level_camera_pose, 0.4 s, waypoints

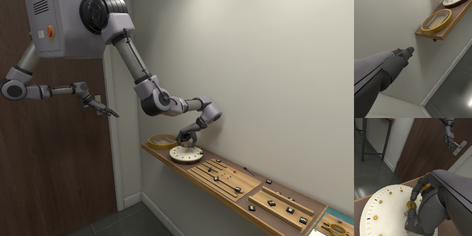R 41 415 909, -14 98 -12, -93 -9 37, 8, tips 15 29 108, 22 60 110, 5 45 63, -12 43 56, -28 40 51. L -482 357 1184, 0 100 0, -95 1 -32, 29, tips 56 -104 75, 30 -143 96, 5 -153 102, -20 -145 97, -44 -123 85. Base. Camera 466, 0 28 96, 100 0 0
R510604477486598488407491537008t500500500i500500500m500500500r500500500l500500500 L380589546500600500405501468029t500500500i500500500m500500500r500500500l500500500 B500500500

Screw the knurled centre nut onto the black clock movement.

R511604477487598488407492537000t501508497i499493496 L380589546500600500405500468029
